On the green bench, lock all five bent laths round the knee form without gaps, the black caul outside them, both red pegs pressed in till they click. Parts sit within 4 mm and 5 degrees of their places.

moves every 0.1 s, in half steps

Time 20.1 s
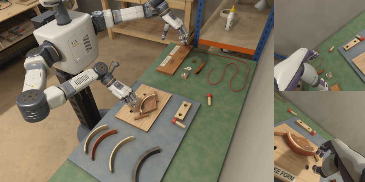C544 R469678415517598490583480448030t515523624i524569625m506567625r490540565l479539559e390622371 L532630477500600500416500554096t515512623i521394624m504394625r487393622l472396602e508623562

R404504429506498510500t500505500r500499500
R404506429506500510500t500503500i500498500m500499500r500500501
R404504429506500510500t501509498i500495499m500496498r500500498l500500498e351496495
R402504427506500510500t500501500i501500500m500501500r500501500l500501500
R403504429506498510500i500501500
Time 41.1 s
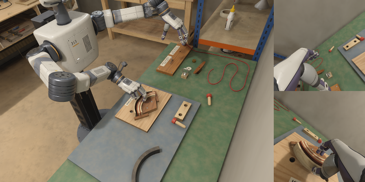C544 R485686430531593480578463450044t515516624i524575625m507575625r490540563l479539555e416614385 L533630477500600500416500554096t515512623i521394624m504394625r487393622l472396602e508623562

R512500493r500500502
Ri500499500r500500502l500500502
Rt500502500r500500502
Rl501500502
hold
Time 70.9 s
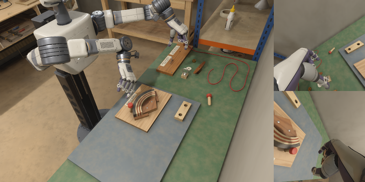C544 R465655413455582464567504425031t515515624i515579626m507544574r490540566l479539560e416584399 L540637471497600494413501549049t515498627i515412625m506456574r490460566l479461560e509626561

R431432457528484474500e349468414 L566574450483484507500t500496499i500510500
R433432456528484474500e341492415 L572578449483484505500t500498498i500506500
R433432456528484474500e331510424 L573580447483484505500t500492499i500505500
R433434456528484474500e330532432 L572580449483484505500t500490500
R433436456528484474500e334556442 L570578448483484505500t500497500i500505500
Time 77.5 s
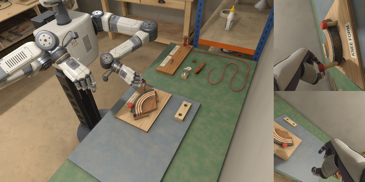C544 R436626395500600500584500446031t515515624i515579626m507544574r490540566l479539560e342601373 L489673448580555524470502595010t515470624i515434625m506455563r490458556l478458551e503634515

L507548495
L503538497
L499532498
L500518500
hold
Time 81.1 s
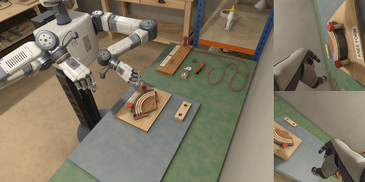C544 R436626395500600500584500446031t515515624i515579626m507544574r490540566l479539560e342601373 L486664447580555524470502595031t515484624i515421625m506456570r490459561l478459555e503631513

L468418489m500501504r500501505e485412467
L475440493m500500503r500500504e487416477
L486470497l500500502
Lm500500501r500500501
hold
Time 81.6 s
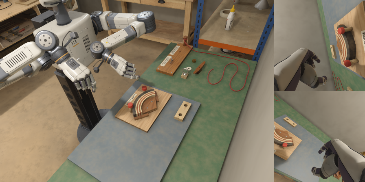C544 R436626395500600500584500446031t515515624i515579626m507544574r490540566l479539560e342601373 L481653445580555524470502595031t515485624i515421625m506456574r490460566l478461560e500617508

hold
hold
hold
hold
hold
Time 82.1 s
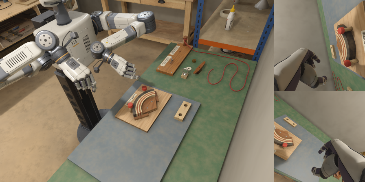C544 R436626395500600500584500446031t515515624i515579626m507544574r490540566l479539560e342601373 L481654445580555524470502595031t515485624i515421625m506456574r490460566l478461560e500617508

hold
hold
hold
hold
hold
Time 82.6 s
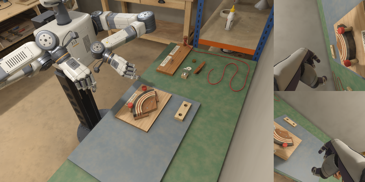C544 R436626395500600500584500446031t515515624i515579626m507544574r490540566l479539560e342601373 L482654445580555524470502595031t515485624i515421625m506456574r490460566l478461560e500617508

done
